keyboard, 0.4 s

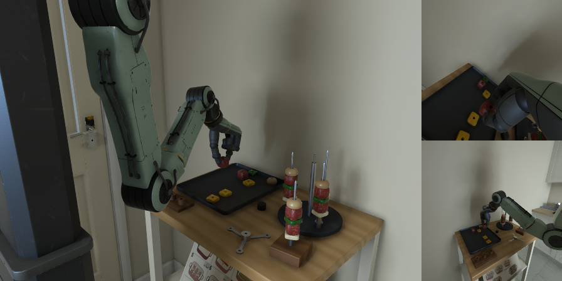R 37 437 1122, -1 100 1, 70 0 71, 14, tips 20 34 148, 21 80 150, 8 54 76, -14 52 68. Base. Camera 584, 0 32 95, 100 1 0

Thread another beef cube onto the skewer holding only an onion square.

> d81 r38 s34 q2 x14
